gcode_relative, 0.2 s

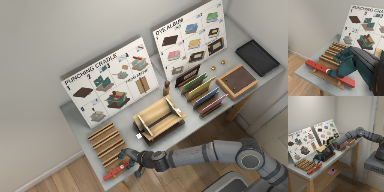R 556 458 69, 0 57 -82, 100 0 0, 36, tips 12 15 105, 18 64 106, 3 63 105. Base. Camera 318 466 1155, 38 -22 -90, -55 -84 -3

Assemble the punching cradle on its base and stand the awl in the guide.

G91 G1 X-0.8 Y4.5 Z-15.9 A0.0 B0.0 C0.0 S36.1
